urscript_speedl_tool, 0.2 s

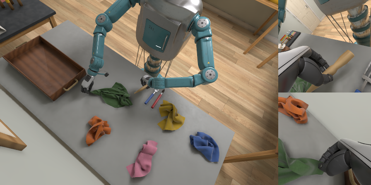R -243 963 514, -8 99 -11, -59 -14 -79, 0, tips 16 42 123, 21 56 124, 5 57 123. L 160 923 560, 1 100 0, 57 0 -82, 16, tips 15 -31 125, 21 -62 126, 4 -62 126. Base. Camera 1792, 10 87 48, 99 -12 0

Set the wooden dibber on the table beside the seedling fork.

speedl(in_tool([0.000, 0.000, 0.000, 0.00, 0.00, 0.00]), a=5) # right
rq_move(254) # right
set_thumb([0.000, 0.000, 0.000]) # right
set_index([0.000, 0.000, 0.000]) # right
set_middle([0.000, 0.000, 0.000]) # right
speedl(in_tool([0.049, 0.020, 0.006, 0.01, -0.02, 0.14]), a=5) # left
rq_move(251) # left
set_thumb([0.000, 0.000, 0.000]) # left
set_index([0.000, 0.000, 0.000]) # left
set_middle([0.000, 0.000, 0.000]) # left
set_base([0.000, 0.000, 0.00])
